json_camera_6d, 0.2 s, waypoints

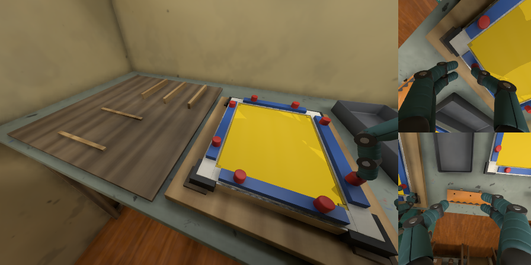R 464 -2 68, 0 75 66, 98 13 -15, 60, tips 0 -39 145, 12 38 146, -12 38 146. L 249 67 172, -1 75 67, -48 -59 65, 23, tips 0 21 144, 12 -20 146, -12 -20 146. Base. Head 12 41. Camera 247, 0 -75 -66
{"right": {"position": [0.464, -0.002, 0.068], "rotation": [0.194, -0.647, 0.738, 0.981, 0.126, -0.148], "gripper": 0.060, "thumb": [0.000, -0.039, 0.145], "index": [0.012, 0.038, 0.146], "middle": [-0.012, 0.038, 0.146]}, "left": {"position": [0.249, 0.067, 0.172], "rotation": [-0.878, 0.315, -0.360, -0.478, -0.586, 0.654], "gripper": 0.023, "thumb": [0.000, 0.021, 0.144], "index": [0.012, -0.020, 0.146], "middle": [-0.012, -0.020, 0.146]}, "base": [0.000, 0.000, 0.000], "head": [0.201, 0.722]}

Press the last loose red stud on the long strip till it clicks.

{"right": {"position": [0.465, -0.002, 0.068], "rotation": [0.194, -0.646, 0.738, 0.981, 0.126, -0.148], "gripper": 0.060, "thumb": [0.000, -0.039, 0.145], "index": [0.012, 0.038, 0.147], "middle": [-0.012, 0.038, 0.147]}, "left": {"position": [0.249, 0.074, 0.180], "rotation": [-0.874, 0.322, -0.364, -0.486, -0.572, 0.661], "gripper": 0.024, "thumb": [0.000, 0.021, 0.145], "index": [0.012, -0.020, 0.146], "middle": [-0.012, -0.020, 0.146]}, "base": [0.000, 0.000, 0.000], "head": [0.203, 0.705]}
